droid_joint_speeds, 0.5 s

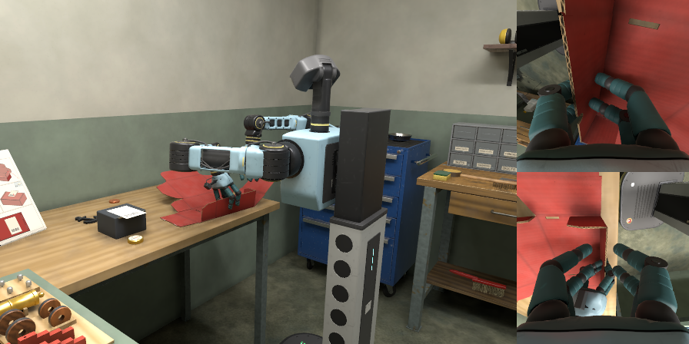R joints 101 39 -90 115 -74 84 81, 391 -62 131, -4 16 -99, -99 9 6, 27, tips 19 -22 131, 19 22 131, -19 22 131, -19 -22 131. L joints 91 29 -98 97 -72 79 67, 411 37 34, -25 -19 -95, 97 1 -26, 0, tips 18 -4 128, 19 -17 128, -19 -24 130, -19 -13 120. Torso joints 594. Base. Camera -563 1151 508, 59 -78 -22, -80 -60 2

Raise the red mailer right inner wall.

[-0.01, -0.03, 0.00, -0.02, 0.00, 0.01, 0.01, 0.75, 0.000, 0.000, 0.000, 0.000, 0.000, 0.000, 0.000, 0.000, 0.000, 0.000, 0.000, 0.000, 0.00, 0.00, 0.00, 0.00, 0.00, 0.00, 0.00, 1.00, 0.000, 0.000, 0.000, 0.000, 0.000, 0.000, 0.000, 0.000, 0.000, 0.000, 0.000, 0.000, 0.000, 0.000, 0.000, 0.000]
